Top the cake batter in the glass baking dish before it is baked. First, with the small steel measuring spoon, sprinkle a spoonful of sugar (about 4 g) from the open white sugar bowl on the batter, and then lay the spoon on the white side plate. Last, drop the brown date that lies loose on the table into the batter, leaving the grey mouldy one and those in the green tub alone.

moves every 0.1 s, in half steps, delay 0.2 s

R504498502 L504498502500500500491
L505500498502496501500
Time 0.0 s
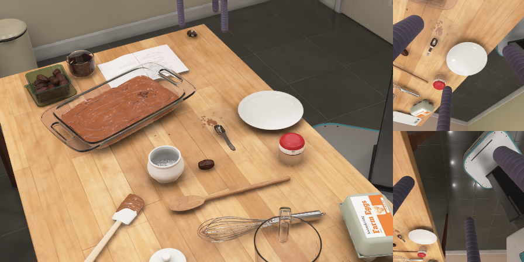C539 R543667681500600500535500594116e592587765 L499662556500600500535500594116e573550600

L505504494504492502482e486506502
L507510486506482501500
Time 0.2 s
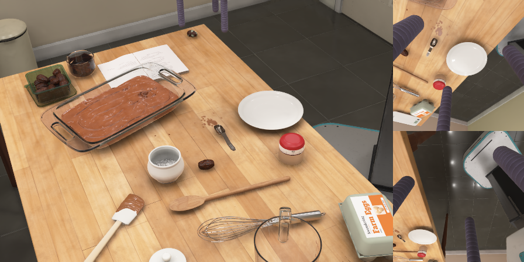C539 R543667681500600500535500594116e592587765 L499662556500600500535500594115e573551600

L508516479511472501491
L510524469514464502500e475514473
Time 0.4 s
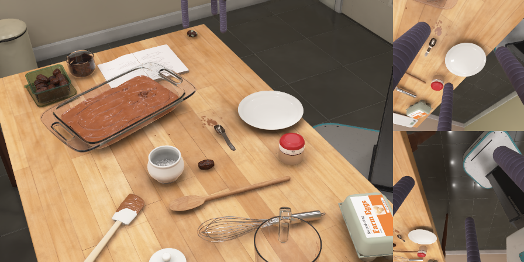C539 R543667681500600500535500594116e592587765 L499663555500600502531498595098e572551600

L513530462516458503491e467518476
L514532460519454502500e471520462
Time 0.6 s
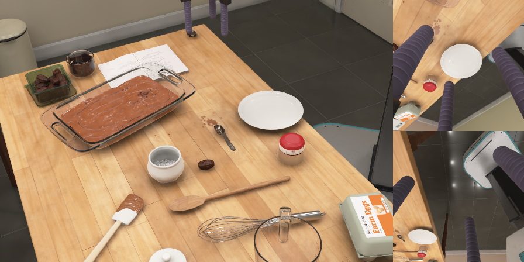C539 R543667681500600500535500594116e592587765 L499665553499600505523495597089e571552597

L513532459519452502491e479520446
L513534459520452500500e483520439
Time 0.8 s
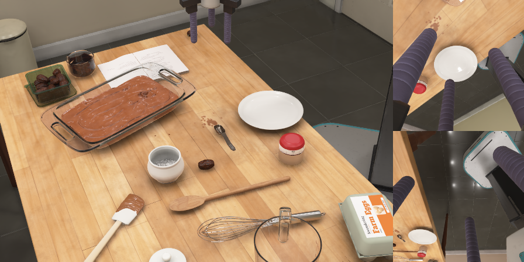C539 R543667680500600500535500594116e592587765 L501669547496599513502487599080e568553594

L513536459521454499491e482524436
L514540460521454497500
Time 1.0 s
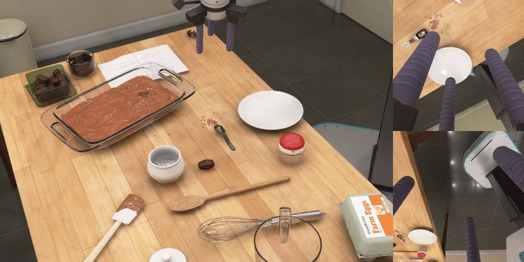C539 R543667681500600500535500594116e592587765 L502673543493598520484480597071e566555589

L514540460523454493495e477534436
L513540459523456493500e473540441
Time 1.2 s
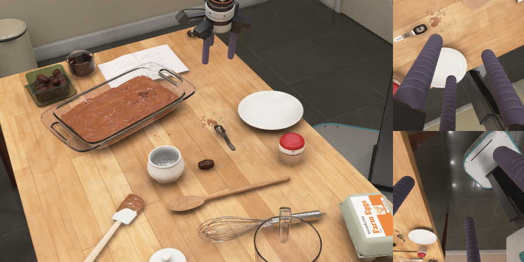C539 R543667681500600500535500594116e592587765 L503677539491597525472474592062e564558581

L513542459523456493500
L513544459524456491500
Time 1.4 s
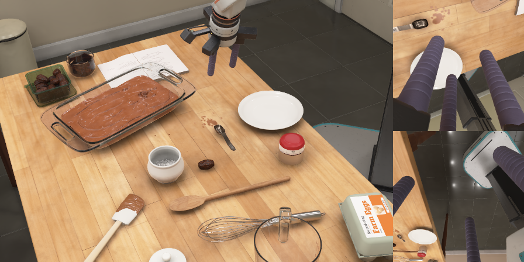C539 R543667681500600500535500594116e592587765 L504683534488594533451465580057e562561574

L513544459525456490500
L514548460526458488500
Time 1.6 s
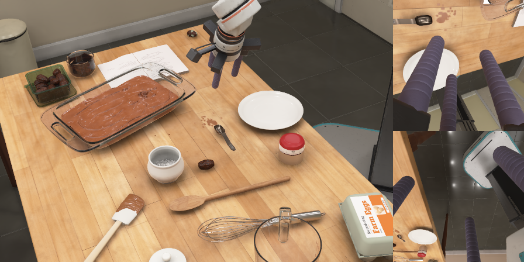C539 R543667681500600500535500594116e592587765 L505688529484591539438460567057e560565567

L515548459525458485500
L513550459526460483500
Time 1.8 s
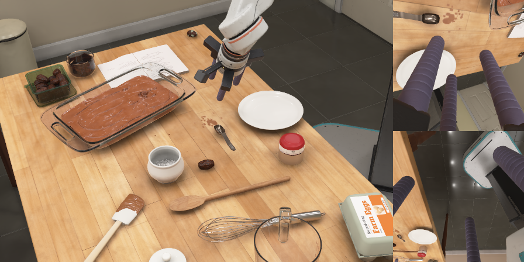C539 R543667681500600500535500594116e592587765 L506693524482587545426458552057e560571559

L512550461527462484500
L513546464525464485500e493570444
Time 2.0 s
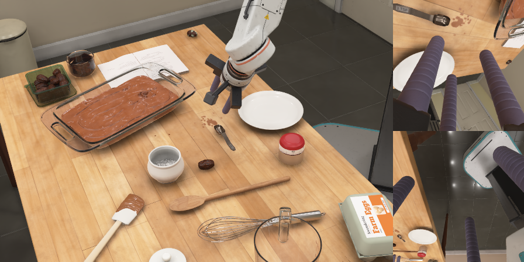C539 R543667680500600500535500594116e592587765 L508699520479584551416458535057e559577551

L511540468521468488500e485564462
L509528476516476490500e489552473
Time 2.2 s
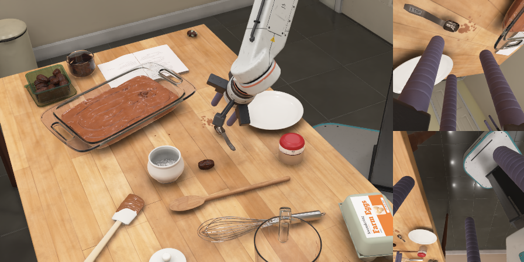C539 R543667681500600500535500594116e592587765 L509705515477579556410461518057e560584543

L507518486510484494500
L503508493505490498500
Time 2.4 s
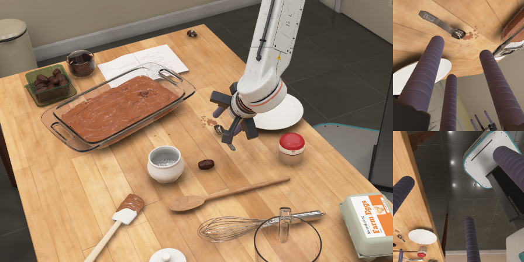C539 R543667680500600500535500594116e592587765 L510709512474576560407465505057e558591539

hold
L504498500500500500500
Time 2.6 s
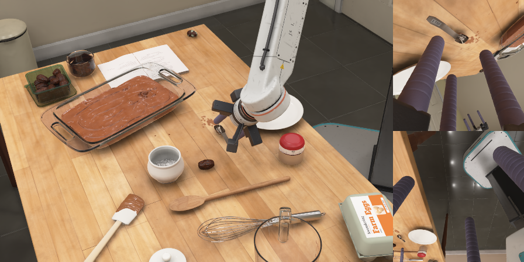C539 R543667681500600500535500594116e592587765 L510711510473575561406467499057e558595537

L504498502
hold
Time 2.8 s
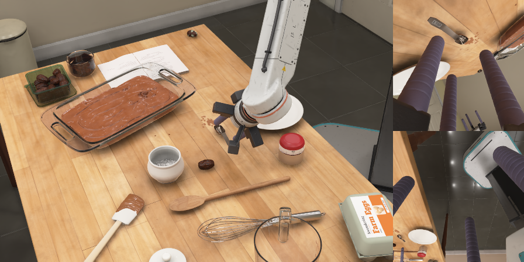C539 R543667681500600500535500594116e592587765 L510711510472574561406467498057e559596536

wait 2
L504494502
hold
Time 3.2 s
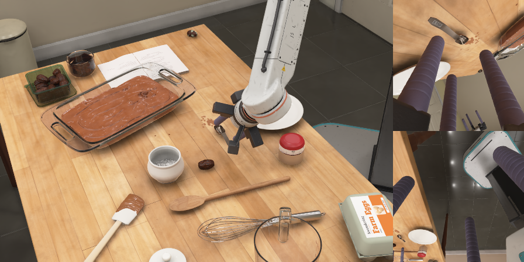C539 R543667681500600500535500594116e592587765 L510711510473574561406467498057e559596536

hold
hold
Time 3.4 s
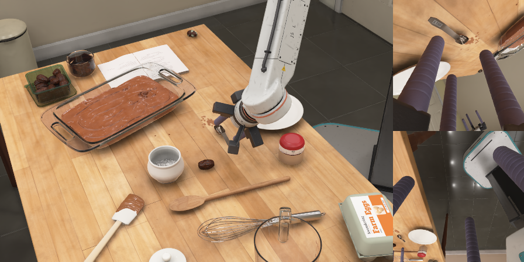C539 R543667681500600500535500594116e592587765 L510711510473574561406467498057e559595536

L499504511500500500484
L495512520500500500471
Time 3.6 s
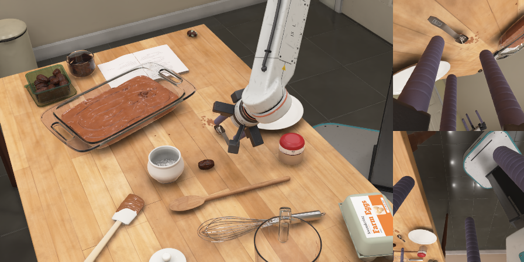C539 R543667681500600500535500594116e592587765 L510711510473574561406467498057e559595536

L489522532
L483530541
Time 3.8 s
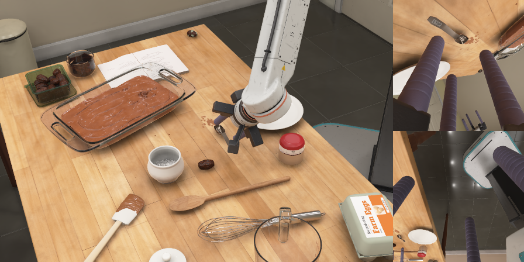C539 R543667681500600500535500594116e592587765 L510711510473574561406467498057e558595536

L484534539
L488532530
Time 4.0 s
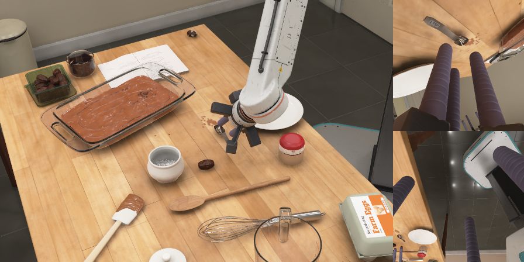C539 R543667681500600500535500594116e592587765 L508714514473574561406467498028e557596537

L496526518
L500522509
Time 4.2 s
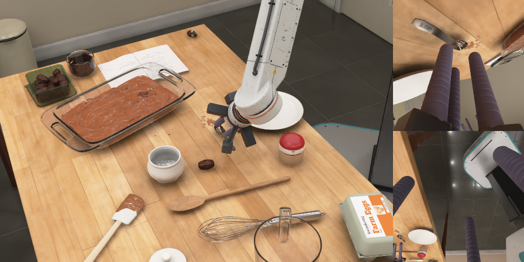C539 R543667681500600500535500594116e592587765 L506718518473574561406467498028e556597537

L501516503500498500500
L502508501500498500490
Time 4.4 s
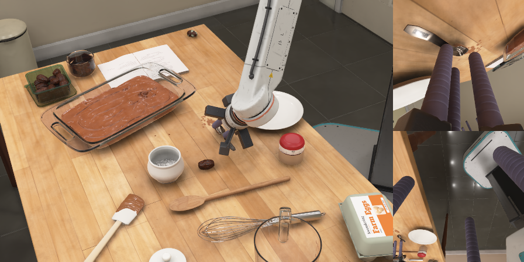C539 R543667681500600500535500594116e592587765 L505721520473574561406467498028e555599537

L504504500
L504500500499500502472
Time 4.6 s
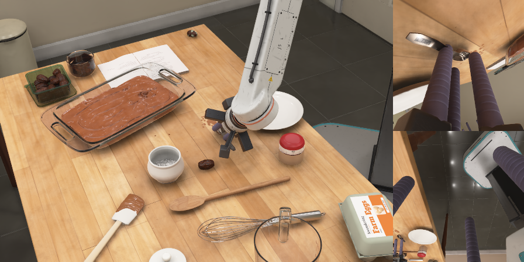C539 R543667681500600500535500594116e592587765 L505724521473574561406467498028e555600536

L505502498
hold
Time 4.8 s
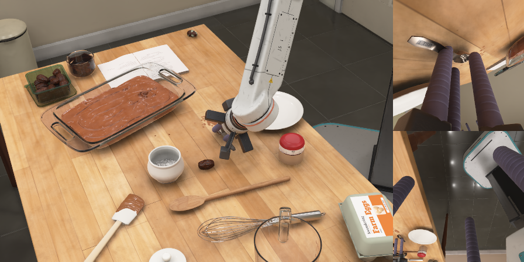C539 R543667681500600500535500594116e592587765 L505724521472574561406467498027e555601536

hold
L503500499
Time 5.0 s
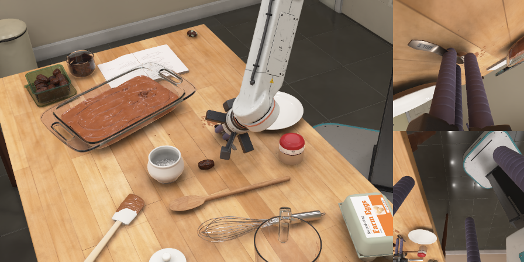C539 R543667681500600500535500594116e592587765 L505724520472574561406466498015e555601536

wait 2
L503494499
L503484499
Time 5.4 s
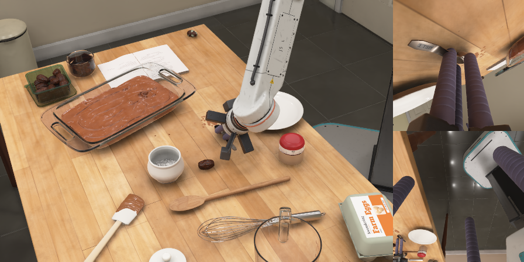C539 R543667681500600500535500594116e592587765 L505724520472574561406466498015e555601535

L500468500498500499500
L498454499497500496500e492474521
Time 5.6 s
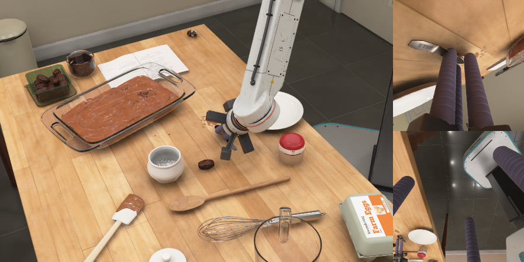C539 R543667681500600500535500594116e592587765 L505724520472574561406466498015e556601535

L493442492494498495500e488468530
L483438481489494490500
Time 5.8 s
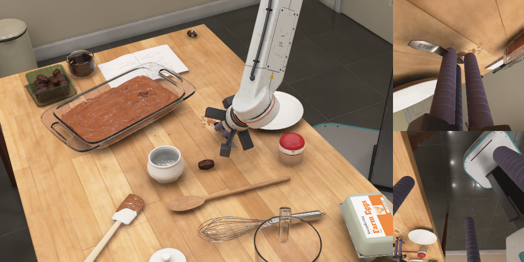C539 R543667680500600500535500594116e592587765 L505720520472575560406467498015e556599537

L469436468483490485500
L459438456476488480500
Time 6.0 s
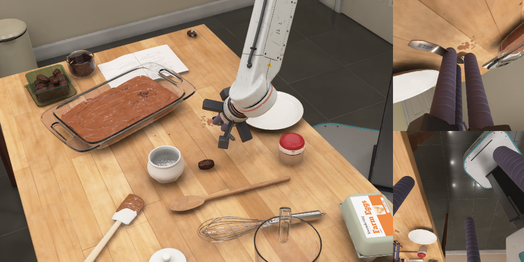C539 R543667681500600500535500594116e592587765 L504714518473577557405469497015e555594540

L451444448472486476500
L446454441467484476500
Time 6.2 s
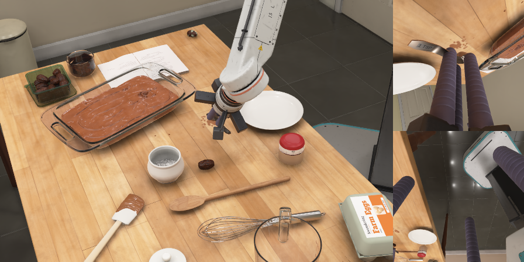C539 R543667681500600500535500594116e592587765 L501709515475581553404473496015e553590545

L444468436463482476500e440528556
L440480434461480475500e438546552
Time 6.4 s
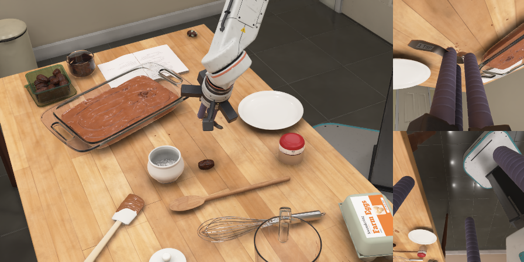C539 R543667681500600500535500594116e592587765 L494702508482590540402484492015e549588551

L439490433460478477500e439564540
L440498434459478479500e451570523
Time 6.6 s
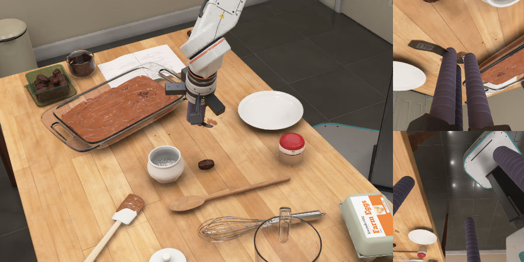C539 R543667681500600500535500594116e592587765 L487699500489596525401493487015e543591557

L449502440464480483500e467570504
L460504448468484487500
